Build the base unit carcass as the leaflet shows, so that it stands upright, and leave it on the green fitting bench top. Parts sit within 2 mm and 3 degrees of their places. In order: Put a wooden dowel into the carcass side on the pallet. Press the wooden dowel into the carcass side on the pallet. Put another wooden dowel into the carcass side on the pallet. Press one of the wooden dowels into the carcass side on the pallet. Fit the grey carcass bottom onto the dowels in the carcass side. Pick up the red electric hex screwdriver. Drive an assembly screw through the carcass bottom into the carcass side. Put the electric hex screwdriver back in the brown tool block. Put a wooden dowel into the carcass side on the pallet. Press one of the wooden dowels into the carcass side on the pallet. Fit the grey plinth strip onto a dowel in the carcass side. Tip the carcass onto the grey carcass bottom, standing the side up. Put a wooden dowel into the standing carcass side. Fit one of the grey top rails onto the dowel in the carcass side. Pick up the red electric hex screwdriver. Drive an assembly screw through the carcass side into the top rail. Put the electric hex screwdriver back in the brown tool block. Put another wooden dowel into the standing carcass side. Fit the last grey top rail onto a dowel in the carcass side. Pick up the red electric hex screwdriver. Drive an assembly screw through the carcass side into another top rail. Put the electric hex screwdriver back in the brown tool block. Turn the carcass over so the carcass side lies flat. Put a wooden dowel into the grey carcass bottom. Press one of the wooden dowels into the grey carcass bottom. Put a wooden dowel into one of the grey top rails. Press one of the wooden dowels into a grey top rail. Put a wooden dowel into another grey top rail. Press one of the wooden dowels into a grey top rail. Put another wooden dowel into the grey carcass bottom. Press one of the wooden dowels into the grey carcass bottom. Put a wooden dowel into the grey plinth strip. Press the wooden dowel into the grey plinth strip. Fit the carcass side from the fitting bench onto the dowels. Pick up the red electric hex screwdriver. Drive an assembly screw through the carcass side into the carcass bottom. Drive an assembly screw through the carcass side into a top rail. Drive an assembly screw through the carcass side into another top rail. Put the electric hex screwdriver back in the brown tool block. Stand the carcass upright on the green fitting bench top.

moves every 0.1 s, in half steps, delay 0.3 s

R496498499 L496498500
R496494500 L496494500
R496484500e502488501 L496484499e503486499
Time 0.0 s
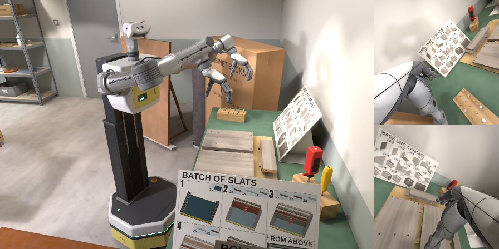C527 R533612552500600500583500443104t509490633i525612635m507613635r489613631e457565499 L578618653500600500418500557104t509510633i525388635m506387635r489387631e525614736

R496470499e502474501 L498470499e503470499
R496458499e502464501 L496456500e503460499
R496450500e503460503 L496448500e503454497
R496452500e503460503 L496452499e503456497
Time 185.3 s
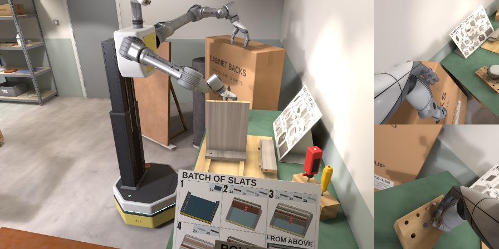C527 R564672649500600499599500510000t517540634i517560636m507547576r489544568e498594571 L585579713483598504409483538068t512491634i525407636m507407635r489407632e514534791

hold
Rt500507498m500500497r500501498
hold
hold
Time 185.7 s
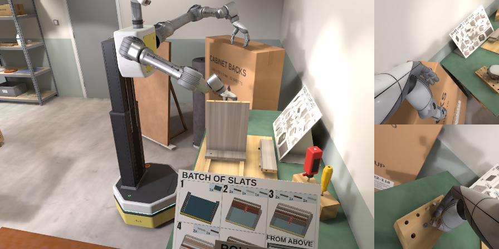C527 R564672649500600499599500510000t517540634i517560636m507548572r489544564e498594571 L585579713483598504409483538068t512491634i525407636m507407635r489407632e514534791

hold
hold
hold
hold
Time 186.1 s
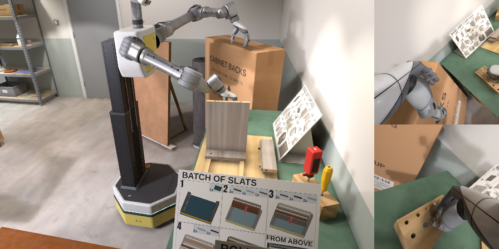C527 R564672649500600499599500510000t517540634i517560636m507548570r489545562e498594571 L585579713483598504409483538068t512491634i525407636m507407635r489407632e514534791

hold
R496482499
R496464499
R498452499e509462493
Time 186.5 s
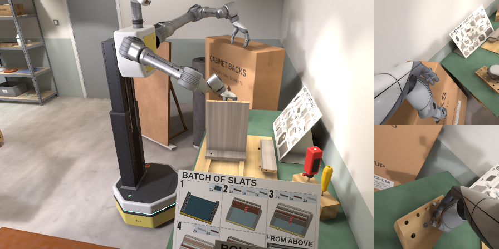C527 R564672649500600499599500510000t517540634i517560636m507548570r489545562e498594571 L585579713483598504409483538068t512491634i525407636m507407635r489407632e514534791

R498442499
R498422499
R498406499
R498396499e509426488
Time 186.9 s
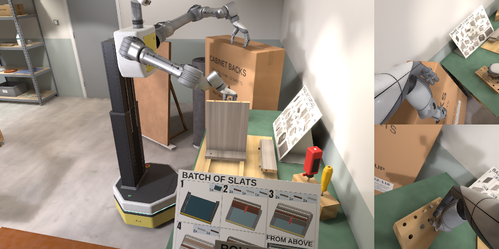C527 R564664649500600500599500510000t517540634i517560636m507548570r489545562e500587569 L585579713483598504409483538068t512491634i525407636m507407635r489407632e514534791

R496390499e508418490
R496388499e504422491
R498388499e502424494 Le507502494
R498388499e501424498
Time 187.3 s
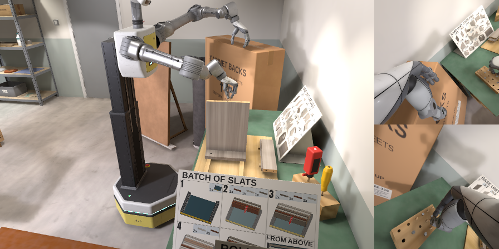C527 R564643649501600500599499510000t517540634i517560636m507548570r489545562e501572566 L585579713483598504409483538068t512491634i525407636m507407635r489407632e514534791

R497390497e496428494
R492394482e486430486
R486402465500502500500e475432475
R477424437500504500500
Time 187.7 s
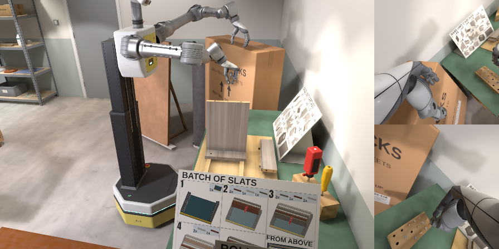C527 R564619649501600500599500510000t517540634i517560636m507548570r489545562e501555565 L585579713483598504409483538068t512491634i525407636m507407635r489407632e514533791

R469448415500506500500
R464474400499506502500
R461492395499506502500e430492432 L497498497
R461500395499508502500e423494432
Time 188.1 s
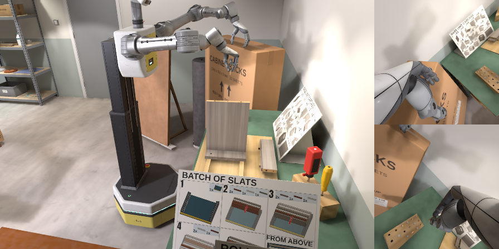C527 R560601639501600500600499508000t517540634i517560636m507548570r489545562e491544555 L585579713483598504409483538068t512491634i525407636m507407635r489407632e514533791

R461500395499508502500e419494437
R462500398500506500500e418496445
R462500398500506500500
R462498398499508502500
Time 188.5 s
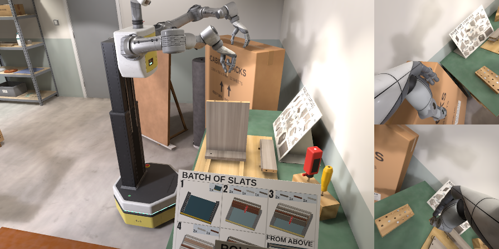C527 R553599617501600500600499503000t517540634i517560636m507548570r489545562e474542539 L585579713483598504409483538068t512491634i525407636m507407635r489407632e514534791

R461500395499508502500
R462500398500508500500
R462498398500508500500
R462498399499506502500e418482483
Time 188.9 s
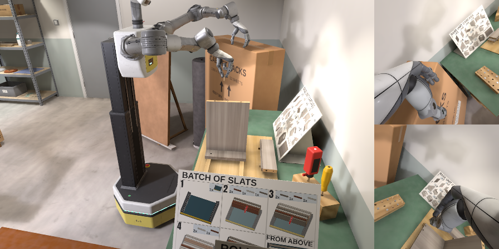C527 R545599594501600500600499497000t517540634i517560636m507548570r489545562e454541529 L584579713483598504409483538068t512491634i525407636m507407635r489407632e514534791

R462498399499506502500
R462498399500508500500
R462498399500508500500
R462498398499506502500
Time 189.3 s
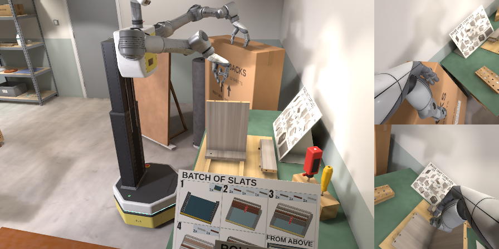C527 R537599571500600500600500492000t517540634i517560636m507548570r489545562e434538524 L584579713483598504409483538068t512491634i525407636m507407635r489407632e514534791

R464502398497508501500
R464514405498508499500
R466532412500506500500
R474560430500504500500
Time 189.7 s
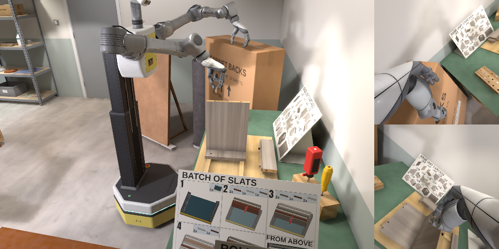C527 R529599548500600500599500487000t517540634i517560636m507548570r489545562e418536523 L584579713483599504409483538068t512491634i525407636m507407635r489407632e514534791

R483584455498504499500
R491598479
R495606496
R497608503e536538490
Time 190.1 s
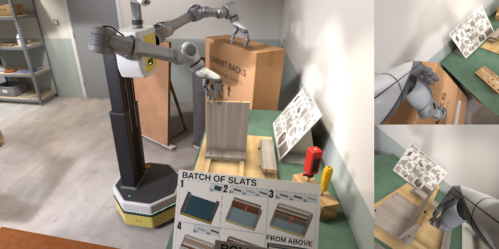C527 R523609530500600500599500483000t517540634i517560636m507548570r489545562e412538523 L584579713483599504409483538068t512491634i525407636m507407635r489407632e514534791

R499608504
R500606504501500498500
R498608506
R499598504
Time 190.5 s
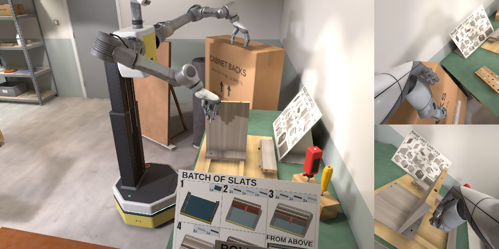C527 R523633528499600499598500482000t517540634i517560636m507548570r489545562e418546521 L585579712483598504409483538068t512491634i525407636m507407635r489407632e514534791

R499586504
R497572503
R499556504
R499540504
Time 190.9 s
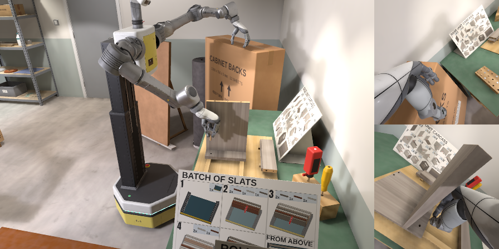C527 R523656528499600500598501482000t517540634i517560636m507548570r489545562e424560520 L585579712483599504409483538068t512491634i525407636m507407635r489407632e514534791

R499526504
R499512502
hold
hold
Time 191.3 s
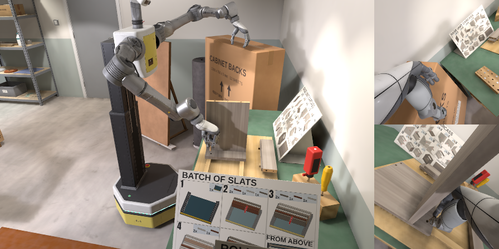C527 R523667529500600500598500482000t517540634i517560636m507548570r489545562e425568520 L584579712483599504409483538068t512491634i525407636m507407635r489407632e514534791

hold
R497498501
hold
R499498504
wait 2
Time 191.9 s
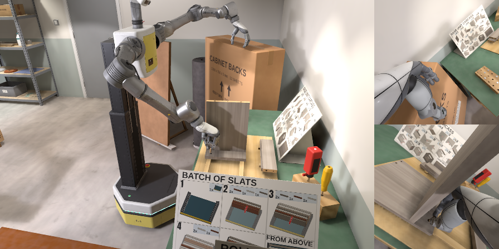C527 R523668529500600500598500482000t517540634i517560636m507548570r489545562e425568520 L584579713483598504409483538068t512491634i525407636m507407635r489407632e514534791

hold
R499498502
R501500503
R501502503
R500502500
R497502501
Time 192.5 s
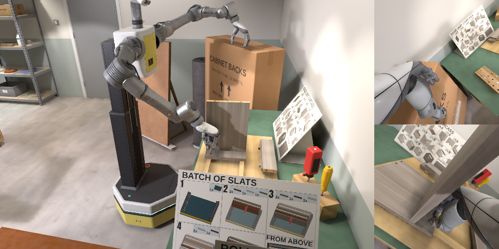C527 R523669529500600500598500482000t517540634i517560636m507548570r489545562e426569520 L584579713483598504409483538068t512491634i525407636m507407635r489407632e514534791

hold
R497502501t500506498i501493497r500501499
R497502501
R499502502
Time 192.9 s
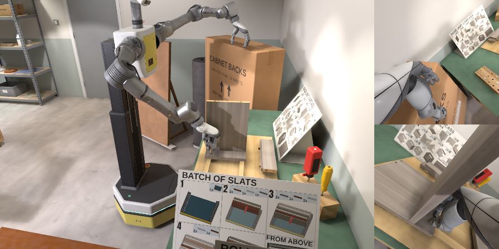C527 R523669529500600500598500482000t517540634i517560636m507548570r489545562e426569520 L585579712483598504409483538068t512491634i525407636m507407635r489407632e514534791

R499502504
R497502503
R497502501
hold
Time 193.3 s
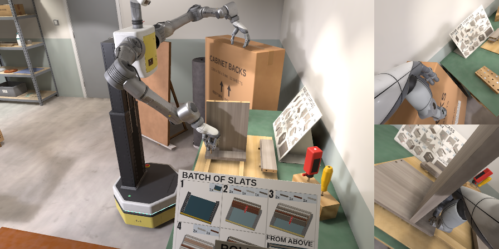C527 R523670529500600500598500482000t517540634i518559635m507548570r489546561e426570520 L585579713483598504409483538068t512491634i525407636m507407635r489407632e514534791

hold
hold
R499500502
R499502502
R497502503
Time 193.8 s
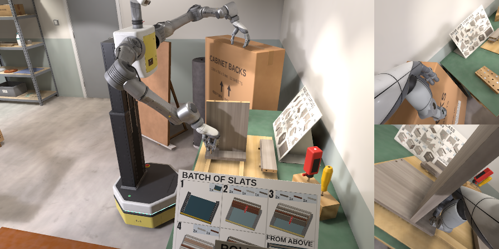C527 R523671529500600500598500482000t517540634i518559635m507548570r489546561e426570520 L584579713483598504409483538068t512491634i525407636m507407635r489407632e514534791

hold
hold
Rt501505499i501495499
Rt500502500i500498500
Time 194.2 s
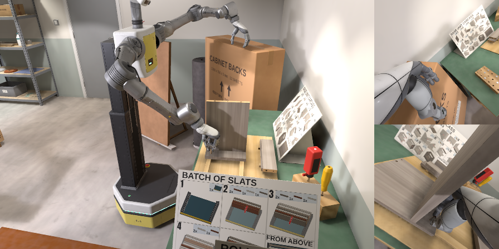C527 R523671529500600500598500482000t517540634i518560635m507548570r489546561e426571520 L584579713483598504409483538068t512491634i525407636m507407635r489407632e514534791

Rt500499500i500501500
hold
Ri500501499
Rt500499500
Rt499497500i499503500
Ri499504500
Ri500503500
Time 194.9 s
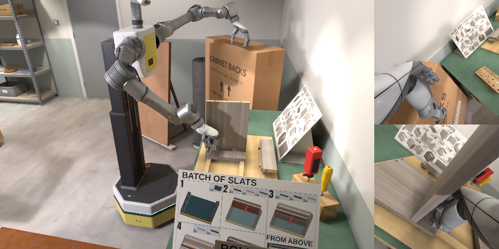C527 R523672529500600500598500482000t517538634i517561635m507548570r489546561e426571520 L585579713483598504409483538068t512491634i525407636m507407635r489407632e514534791

Rt500499500i500502500m500499505r500499504
Rt500499500i500502501r500498507
R499492502r500498507
R499484502m500500502r500499505
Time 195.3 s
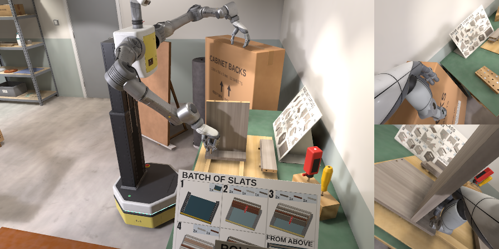C527 R523671529500600500598500482004t516536634i517565635m507548570r489546561e426571520 L584579713483599504409483538068t512491634i525407636m507407635r489407632e514534791

R497476501m500500502r500500503
R495474502m500500502r500500502
R483480506m500500502e496480499
R470488510m500500502r500500501
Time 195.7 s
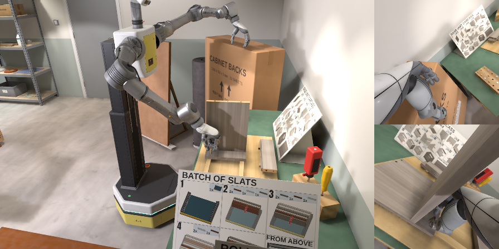C527 R523669529500600500598500482006t516535634i517567636m507547575r489543569e426569520 L585579712483598504409483538068t512491634i525407636m507407635r489407632e514534791

R478496507m500500502
R490504503m500500502
R499508502m500500502
R499512502m500501502
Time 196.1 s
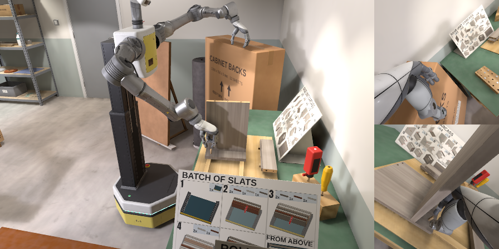C527 R519666530500600500598500482006t516535634i517567636m507546577r489544571e423565519 L585579713483598504409483538068t512491634i525407636m507407635r489407632e514534791

R499516504
R495522502
R495530502
R495534502i500502500
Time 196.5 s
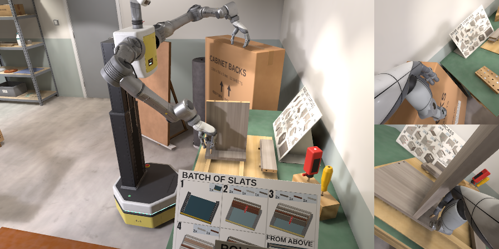C527 R519668530500600500598500482005t516535634i517566636m507547580r489544571e423567520 L585579713483598504409483538068t512491634i525407636m507407635r489407632e514534791

R493530502
Ri499504501
hold
Ri499505502
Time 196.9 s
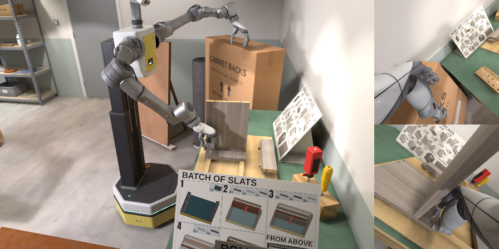C527 R520670530502600499598498482005t516535634i517564634m507547580r489544571e423570520 L584579713483599504409483538068t512491634i525407636m507407635r489407632e514534791

hold
Ri499506503
R490522503i499507503
R491502501
R493480502i499507502
R497464501i499506501
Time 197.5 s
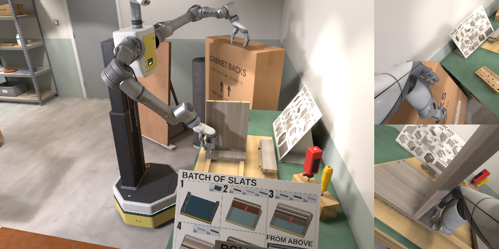C527 R520670530502600499598498482005t516535634i517564635m507547580r489544571e423570520 L584579713483599504409483538068t512491634i525407636m507407635r489407632e515534791

R496460500i500499499
R495474502i500496499
R497488503
hold
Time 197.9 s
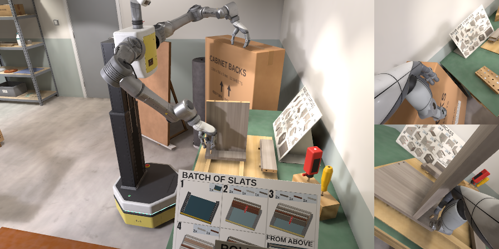C527 R520665530500600500598500482008t516535634i516571637m507547580r489544571e422564519 L585579712483598504409483538068t512491634i525407636m507407635r489407632e514534791

hold
hold
hold
Rt500498500i500502500
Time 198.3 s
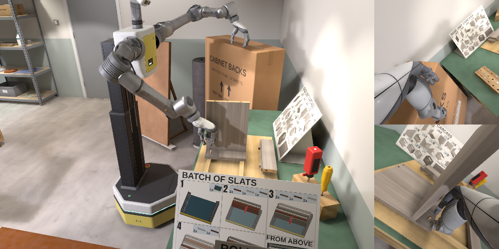C527 R519663530500600500598500482006t516535634i516567636m507547580r489544571e422563519 L584579713483599504409483538068t512491634i525407636m507407635r489407632e514534791

Rt498489502i500513502m499501509r500499505
Rt496474502i502528502m498509533r499501526
Rt494463500i505538500m496544551r498529554
Rt495466497i505531497m498560543r498559553
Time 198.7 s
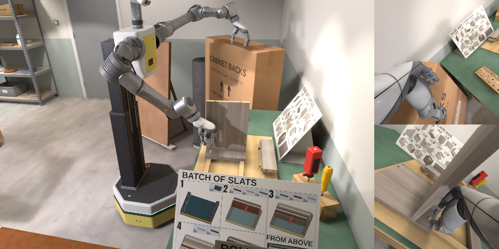C527 R519663530500600500598500482008t516534634i516568636m507547581r489544571e422563519 L584579713483598504409483538068t512491634i525407636m507407635r489407632e514534791

Ri507518496m501547520r500561532
Rm503525502r502537508
Rm502511499r501518498
Rm501508500r500510498
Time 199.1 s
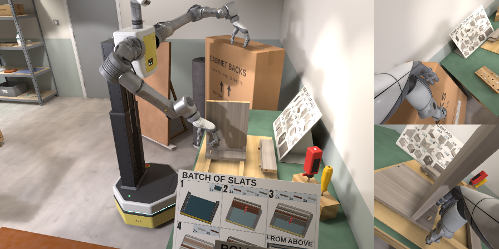C527 R519663530500600500598500482090t509495634i521607636m504595635r487583631e422563519 L585579712483598504409483538068t512491634i525407636m507407635r489407632e514534791

R482498502496498499500t501504500i500501499m500493500r500500499 L497496501t499503500i500497500m500496500r500496500
R454498503490496494500t501508501i500498499m500487500r500492500 L497494501t499507500i500493500m500493500r500493500
R424500509484494487500t502510500i500495499m500488500r500488500 L497492503t498510500i500490500m500490500r500490500
R402502520478492481500t502510500i500494498m500491500r500489500 Lt498511500i500489500m500489500r500489500
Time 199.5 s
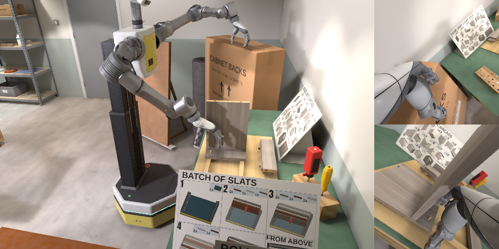C527 R519663530500600500598500482104t509490633i525608636m506612635r488611631e421563519 L585579713483598504409483538068t512491634i525407636m507407635r489407632e514534791

R399502538475490471500t502511500i500493499m500491500r500490500e429500507 Lt498511500i499490500m500489500r500489500
R415504559478490463500t502511500i500492500m500490500r500490500e442514505 Lt499509499i499492499m500490500r500490500
R436508576484490459500t502511500i500490500m500489500r500489500
R456510586489488455500t502511500i500489500m500489500r500489500
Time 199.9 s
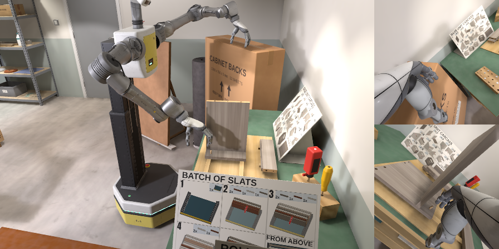C527 R502663532512598485598486488080t511502634i525601635m506596635r489598632e405562520 L584578713483598504409483538093t510503634i525394636m507395636r489394632e514533791

R475506591495488453500t502511500i500489500m500495500r500495500
R487506596498488454500t500503500i500490500m500495500r500495500 Li501496499
R498508600503488454500t500502500i500495500r500497500e490608520
R512508603505488455500t500498500i501500500m501500500e504618527
